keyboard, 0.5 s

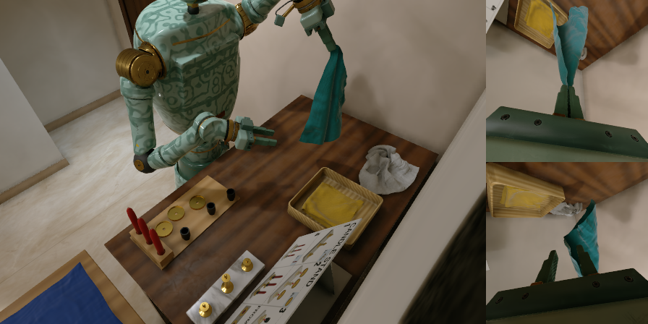R 77 657 743, 94 32 10, -10 -1 99, 37. L 230 379 803, 56 83 -8, 27 -9 96, 2. Base. Camera 897, -2 72 69, 100 2 0

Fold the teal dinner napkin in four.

R> d68 f2 x6 L> x2
